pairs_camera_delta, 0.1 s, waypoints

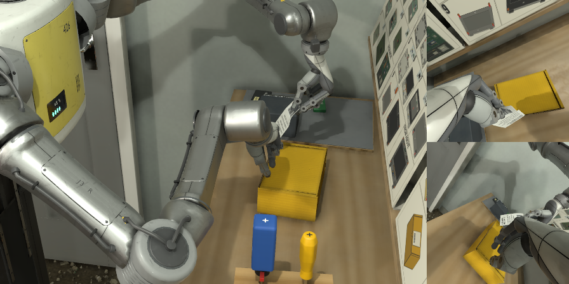R 122 56 1282, 26 79 56, 15 -61 78, 14, tips 16 36 135, 26 65 135, 6 65 135, -11 44 71. L 210 -87 1408, -58 72 39, -81 -46 -36, 0, tips 18 -44 134, 25 -54 136, 7 -55 134, -11 -47 60. Base. Camera 880, -1 -85 -53

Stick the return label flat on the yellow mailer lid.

R: position x=+0 y=-1 z=+0 rotation rx=+0.2 ry=-0.1 rz=+0.2 grip=+1 thumb thumb_x=+0 thumb_y=+0 thumb_z=+0 index index_x=+0 index_y=+0 index_z=+0 middle middle_x=+0 middle_y=+0 middle_z=+0 ring ring_x=+0 ring_y=-1 ring_z=+0 | L: position x=+2 y=+35 z=-53 rotation rx=+0.1 ry=+14.8 rz=+9.2 grip=+1 thumb thumb_x=+3 thumb_y=-38 thumb_z=-21 index index_x=-6 index_y=+22 index_z=-11 middle middle_x=-2 middle_y=+16 middle_z=-9 ring ring_x=+0 ring_y=+0 ring_z=+0 | base forward=+0 left=+0 turn_left=+0.0
